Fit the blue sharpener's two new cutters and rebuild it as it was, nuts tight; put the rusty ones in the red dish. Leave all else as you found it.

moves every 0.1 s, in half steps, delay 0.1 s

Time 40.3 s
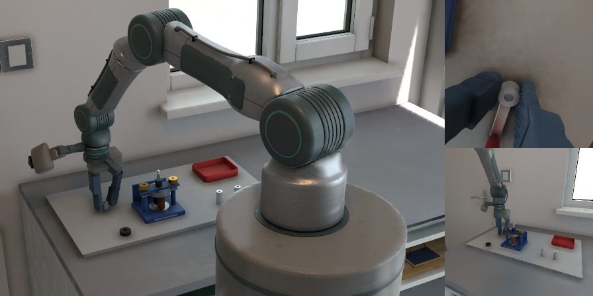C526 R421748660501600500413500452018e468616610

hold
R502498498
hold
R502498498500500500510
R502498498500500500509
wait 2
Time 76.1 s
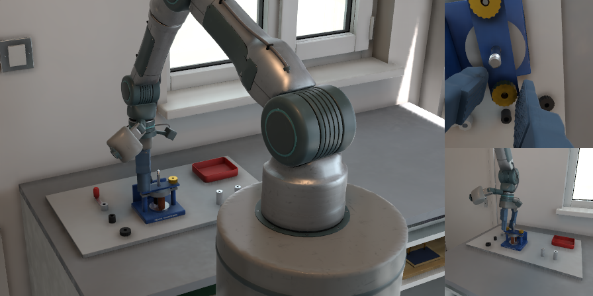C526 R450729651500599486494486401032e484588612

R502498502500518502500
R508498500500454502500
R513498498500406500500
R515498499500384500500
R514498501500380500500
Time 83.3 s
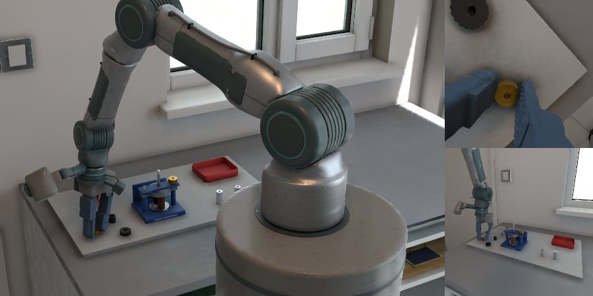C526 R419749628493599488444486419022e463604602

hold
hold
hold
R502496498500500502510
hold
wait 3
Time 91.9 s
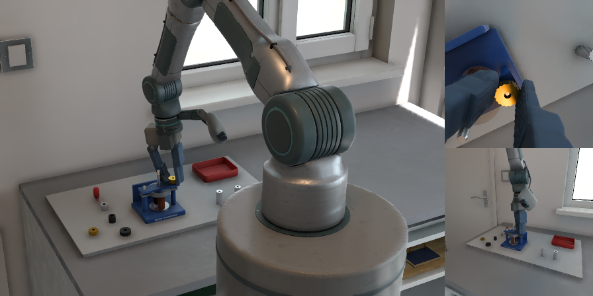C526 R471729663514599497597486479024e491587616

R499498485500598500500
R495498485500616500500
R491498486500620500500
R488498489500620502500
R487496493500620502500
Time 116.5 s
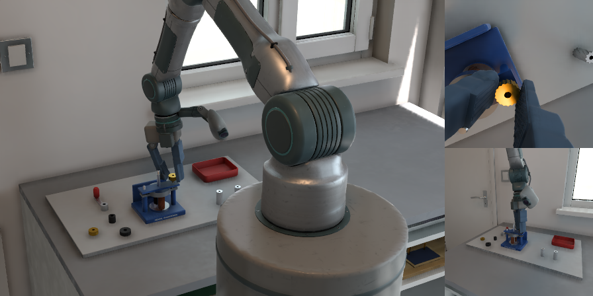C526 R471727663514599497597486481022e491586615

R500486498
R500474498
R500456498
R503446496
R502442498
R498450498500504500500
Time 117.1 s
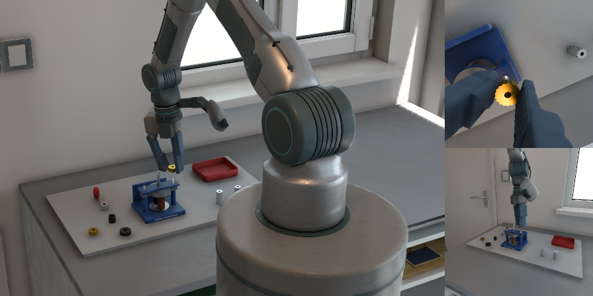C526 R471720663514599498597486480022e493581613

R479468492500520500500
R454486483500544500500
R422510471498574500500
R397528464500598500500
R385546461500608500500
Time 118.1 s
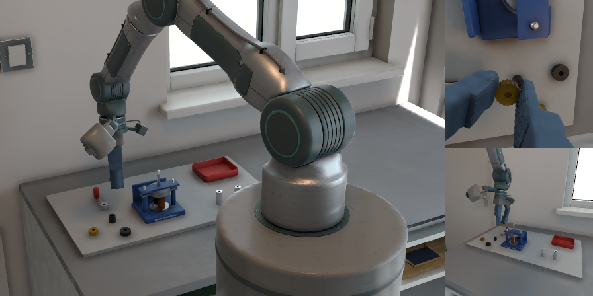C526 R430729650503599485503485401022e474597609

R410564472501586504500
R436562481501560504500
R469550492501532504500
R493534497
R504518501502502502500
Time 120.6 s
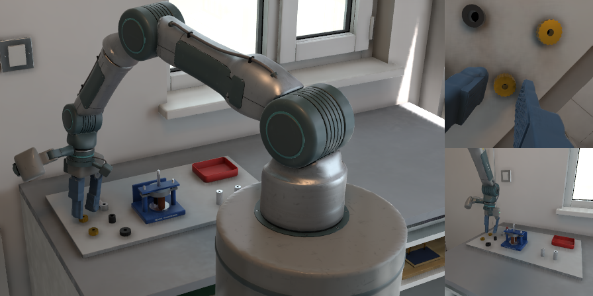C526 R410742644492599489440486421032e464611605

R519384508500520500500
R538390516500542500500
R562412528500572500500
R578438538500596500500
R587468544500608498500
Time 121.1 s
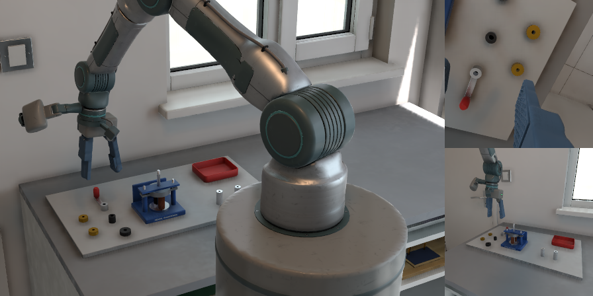C526 R419717648488599493414486451066e473587602

R589488544498610498500
R590498542500610498500
R589498544500610498500
R590498542500610498500
R588498542500606498500
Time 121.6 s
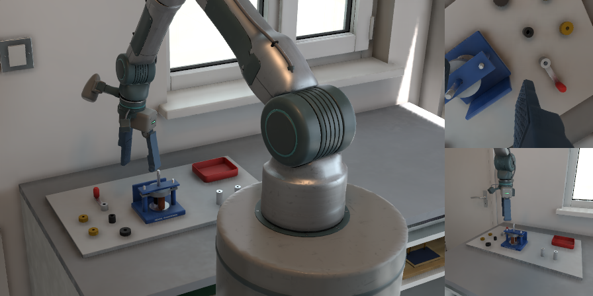C526 R442714660488599505413487548066e485577605

R571506532500584498500
R549512522500558498500
R525510509500530498500
hold
hold
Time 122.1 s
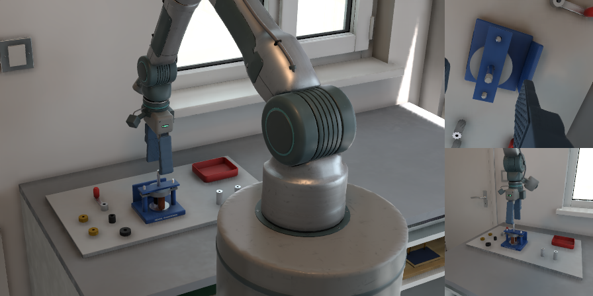C526 R455716667493599510453488587066e492577609

hold
hold
hold
R500498498
R498498498
hold
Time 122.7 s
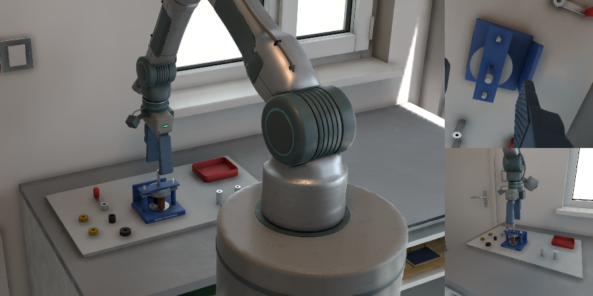C526 R455716667494599510452488587066e491577609

hold
R502498498
R502500498
R502516498
R502534498
R502552498
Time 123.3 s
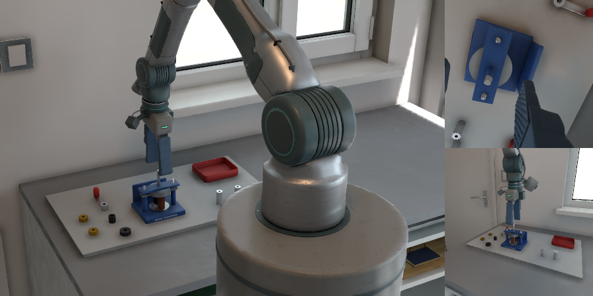C526 R455718667494599510452488587066e491578610

R500560498
R500556500
R500544498
R503526496
R503510494
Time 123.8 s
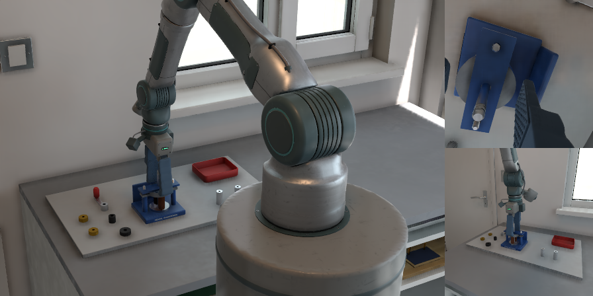C526 R455732667494599510452489587066e488588614

R503500494
hold
hold
R502498498500502500481
hold
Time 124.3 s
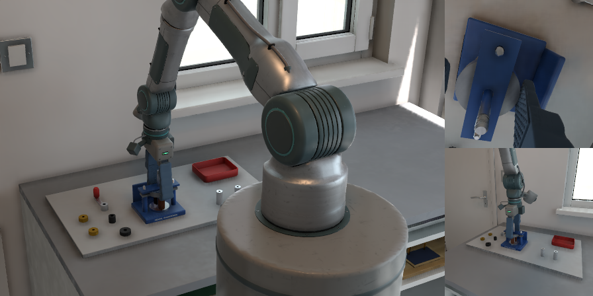C526 R455734666494599510452488587066e488589615

hold
hold
hold
hold
R500476500
R500450500
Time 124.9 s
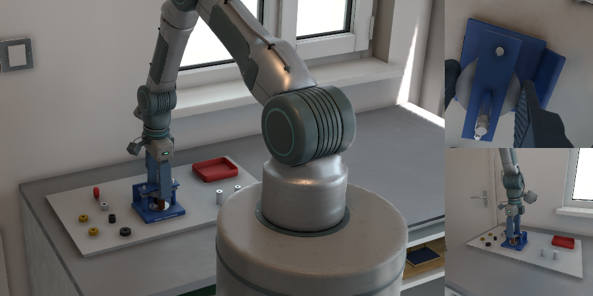C526 R455734666494599510453489587057e488589615

R502418498
R502404498
R502420498
R502452498
R510478510
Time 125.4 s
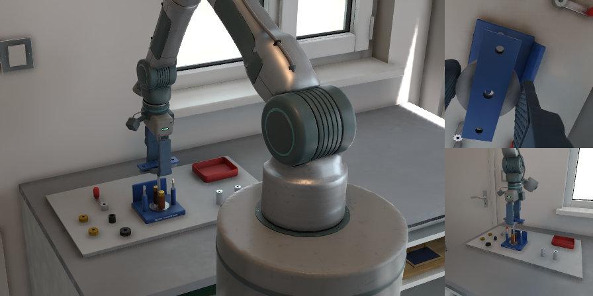C526 R455716666494599510453488587057e491576609

R520488524
R535494539
R547500550
R552518557
R554542557
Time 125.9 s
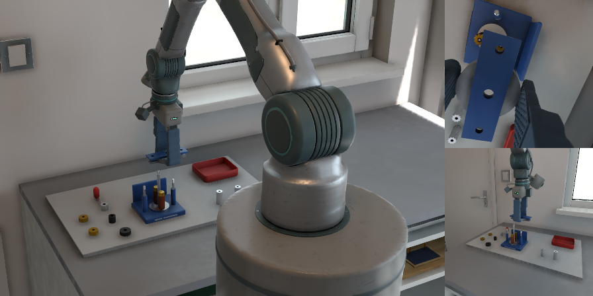C526 R461714674494599510453488587057e496577612

R552572559
R548594556
R538608544
R527604530
R514582513
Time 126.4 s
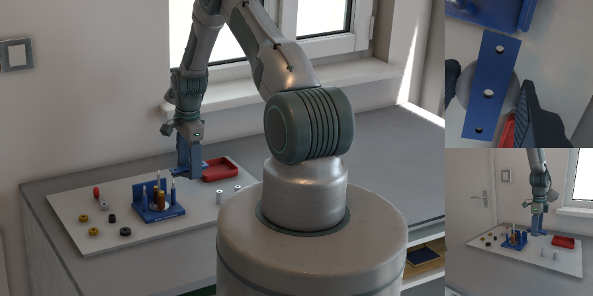C526 R474734689494599509453489587057e502596625

R504556503
R498530498
R499514496
hold
hold
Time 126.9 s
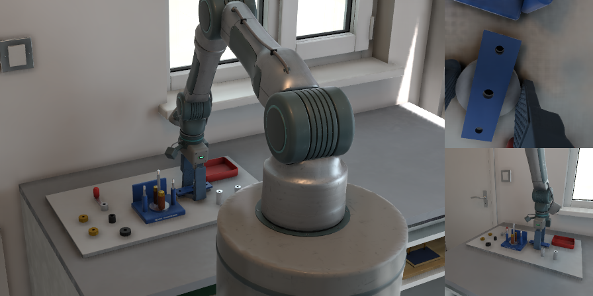C526 R476749691494599510453489587057e502609629

R501500496500500500510
R501500496500500500509
hold
R500500498502500500500
R500486498
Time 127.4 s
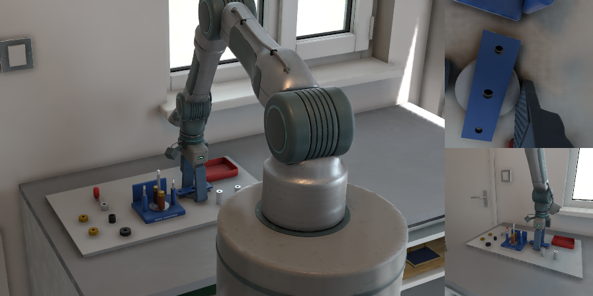C526 R476749691494599510453489587066e501609629

R498466500
R498436502
R500406500
R496390489500490500500
R489386471500470500500
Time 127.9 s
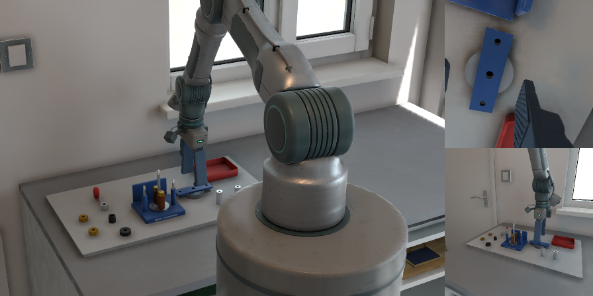C526 R476734691494599511452488587066e502599627

R477406449502444502460
R466434426504418503460
R459466408503402505460
R458486404501396506462
R460496404499396506500
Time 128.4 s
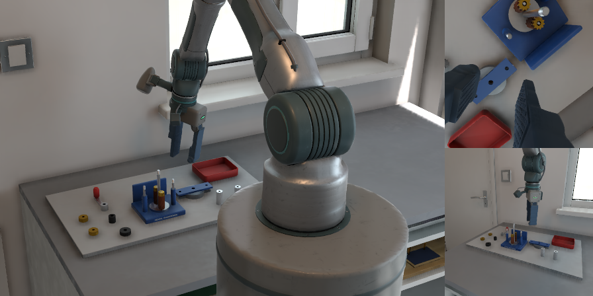C526 R468716674486599507409484539027e502578616

R459500406499396506500
R464500415497408506500
R472498433497430506500
R484498458497456506500
R494500480
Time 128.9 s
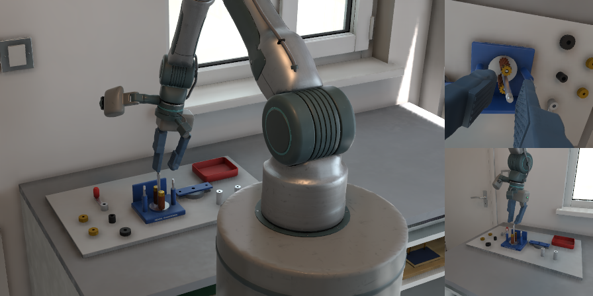C526 R459716654481598493409480463024e498574610

R501500496498496500500
R502498498498500500500
R500498498
hold
R500508498
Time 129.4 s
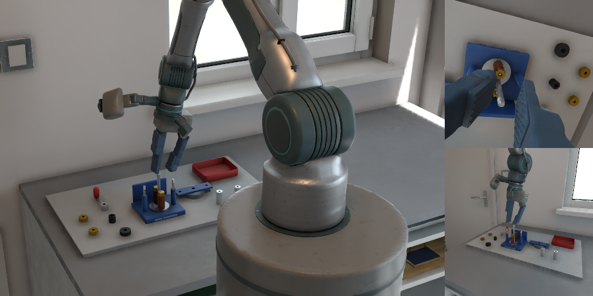C526 R458716653481598491411479459024e497574610

R500528498
R500548498
R500564500
R502566498
R502556498
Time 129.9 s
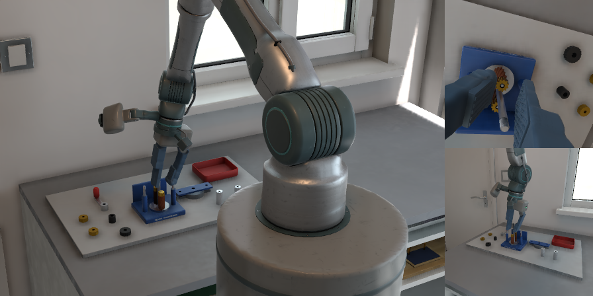C526 R458728653481598490411479460024e495581614

R502538498
R504518499
R504504501
hold
R502498498
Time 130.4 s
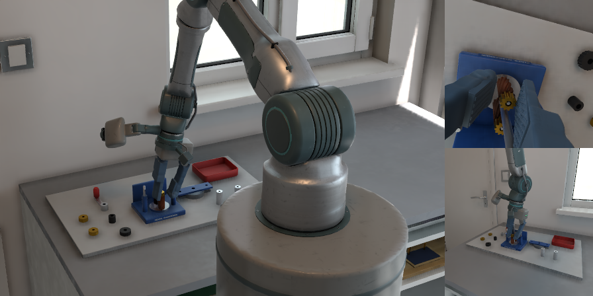C526 R459735653481598491411479460024e494588618

hold
hold
hold
R500498498500500500483
hold
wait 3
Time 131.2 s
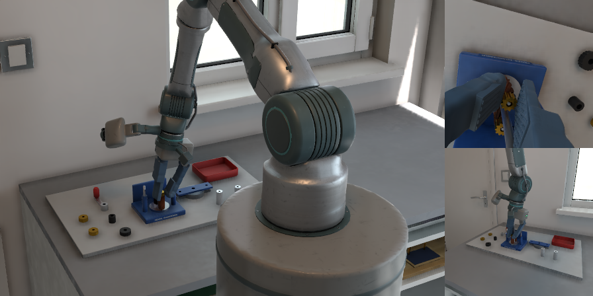C526 R459735653481598491411479460015e494588618

hold
R502476498
R502450498
R500420498
R501408496
R501426496
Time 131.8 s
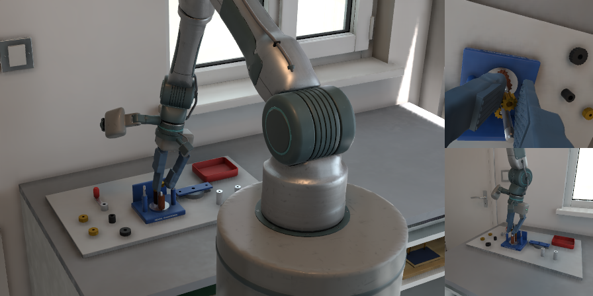C526 R459726653481598491411479460014e496581614

R503456496
R500482500
R504494501
R519498506
R540498514502502500500
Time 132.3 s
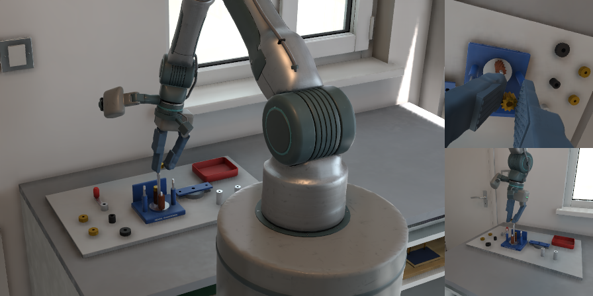C526 R459716653481598491411479460014e498574610

R568498528
R588498538500502500500
R600498542
R600498542500502498500
R600500540500504498500
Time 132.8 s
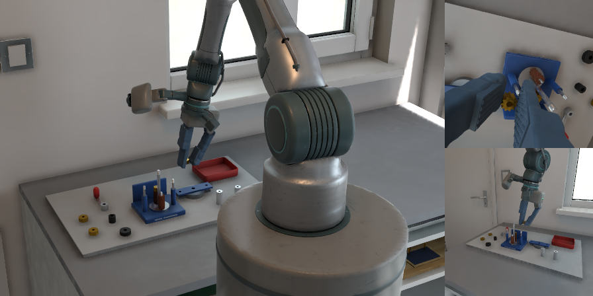C526 R477716661480598491411478461014e509574615

R598508540
R598536542
R594564541500502498500
R575570531
R551556520
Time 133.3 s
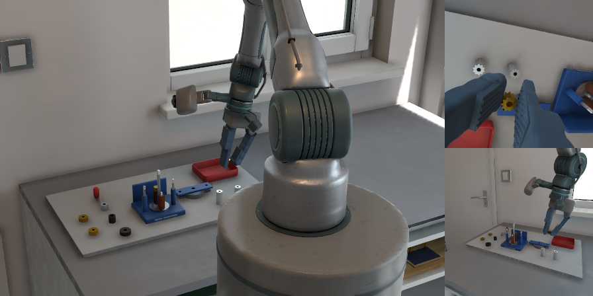C526 R503723673480598491410478463014e524581624

R525528507
R506508499
hold
hold
hold
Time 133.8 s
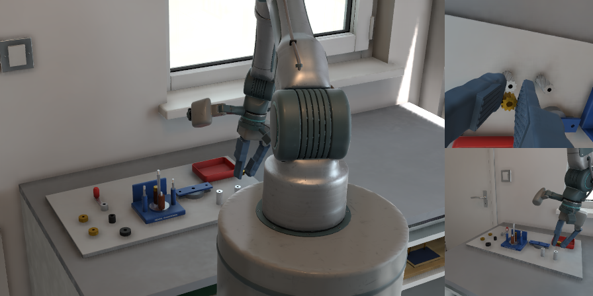C526 R510731676481598492409479463014e528588628

hold
R490512498
R482530497
R484538497
R494534499
R499524496
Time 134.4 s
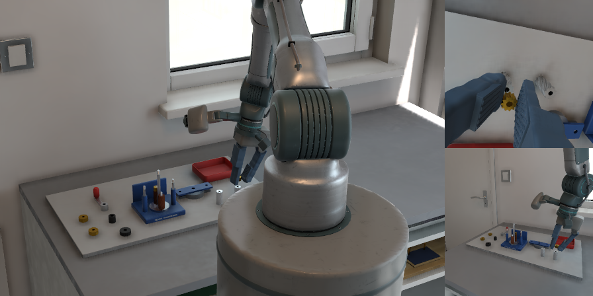C526 R508737676481598491409479463014e527592630

R501512496
R498502498
hold
hold
hold
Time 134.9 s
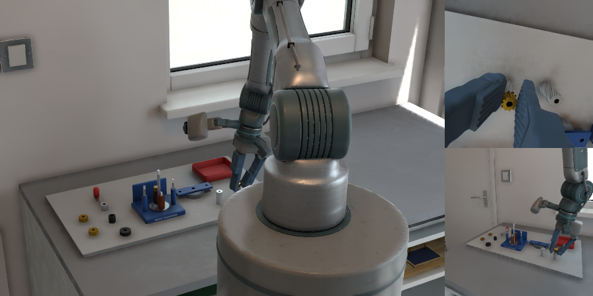C526 R508741676481598492409479463014e526595631

R500498498500502500510
R500498498500502500509
hold
hold
hold
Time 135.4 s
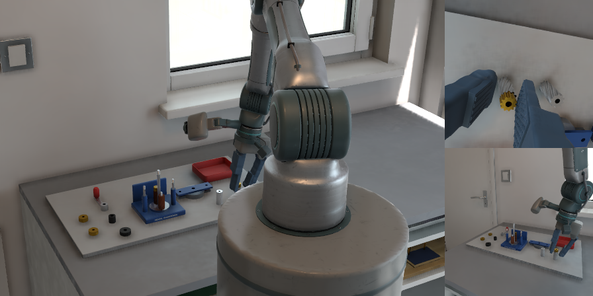C526 R508741676481598492409479464024e527595631

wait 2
R497496495
R495490495
R497478495
R498462498
R499448496
R489438492
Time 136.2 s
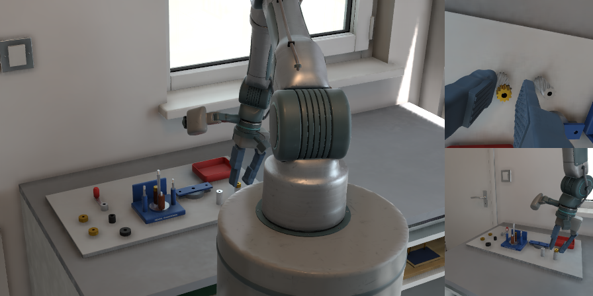C526 R507735675481598492409479464024e526592629

R472434484500500498500
R450434476503500494500
R425436465504500491500
R411448456504500489500
R405468455504502489500
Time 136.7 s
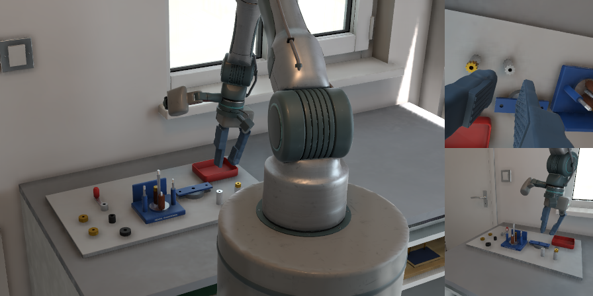C526 R495719670485599494408484464024e519578621

R406486457504502491500
R407494455502500490500
R407496455504500491500
R406496457504502491500
R420498462503502493500
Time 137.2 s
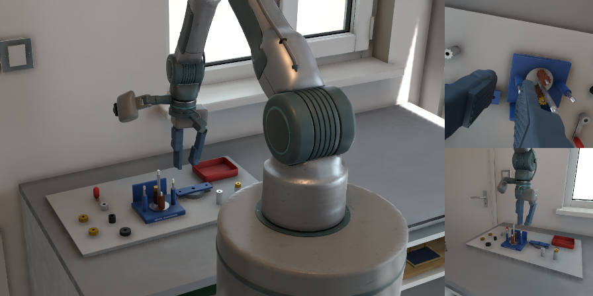C526 R470716659496600498407495464024e501573611

R440498472503500494500
R465498481
R485498491500500500500
hold
hold
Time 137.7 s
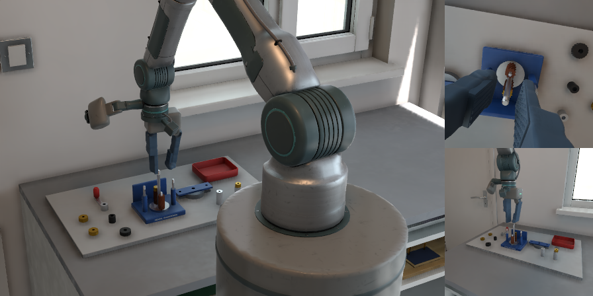C526 R458716653500600500406500465024e490574606

hold
hold
R502520498
R502546498
R502572500
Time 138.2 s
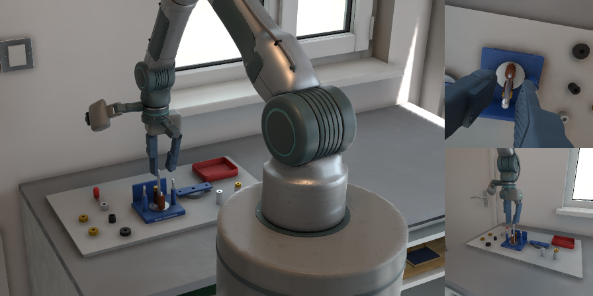C526 R459719653500600499406500465024e490575607

R502580500
R502574498
R502558498
R504534499
R504512499
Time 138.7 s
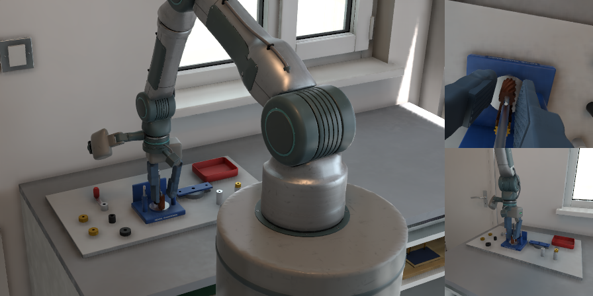C526 R459738654500600499406500465024e486589614

R504500499
hold
hold
R500498500500500500484
hold
hold
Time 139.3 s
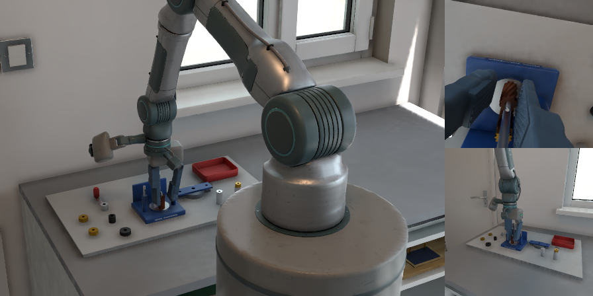C526 R459739654500600499406500465024e486591614

hold
hold
hold
R502476498
R503450496
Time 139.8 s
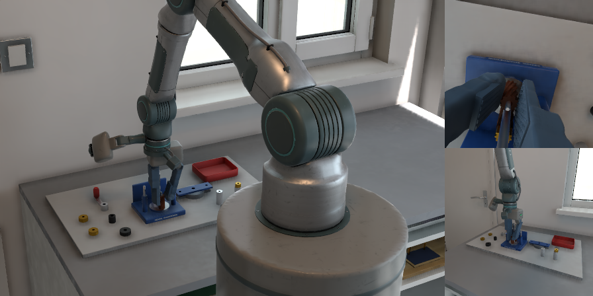C526 R459739654500600499406500465015e486591614

R502418498
R502398498
R502390498
R503400496
R500430498
